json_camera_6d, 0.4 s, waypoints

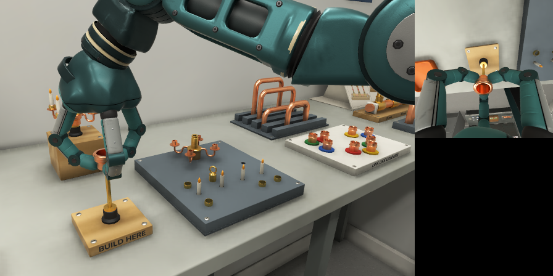R -137 45 435, -4 93 36, 100 5 -2, 18, tips 0 -18 135, 15 8 135, -14 8 135. Camera 286, 4 -93 -36
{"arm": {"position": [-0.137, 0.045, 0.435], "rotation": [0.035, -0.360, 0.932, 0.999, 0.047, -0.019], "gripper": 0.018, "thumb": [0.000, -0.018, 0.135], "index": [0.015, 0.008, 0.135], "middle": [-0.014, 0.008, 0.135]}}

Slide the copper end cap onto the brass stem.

{"arm": {"position": [-0.137, 0.050, 0.436], "rotation": [0.036, -0.358, 0.933, 0.999, 0.050, -0.020], "gripper": 0.003, "thumb": [0.000, -0.011, 0.130], "index": [0.004, 0.002, 0.128], "middle": [-0.004, 0.001, 0.127]}}
